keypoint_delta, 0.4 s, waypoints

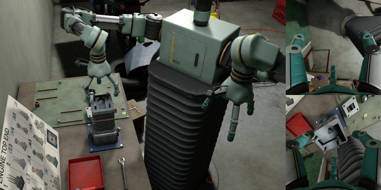R -152 715 897, 1 100 0, 72 -1 69, 109, tips 0 -63 147, 54 31 147, -55 32 147. L 283 585 614, 0 100 0, -78 0 63, 142, tips 0 82 147, 71 -41 147, -71 -41 147. Base. Camera 971, 2 63 77, 100 -3 0

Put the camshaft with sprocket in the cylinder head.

R497492506506499505492500493t500510500i493497500m506497500 L500500500500500500500500500 B500500500
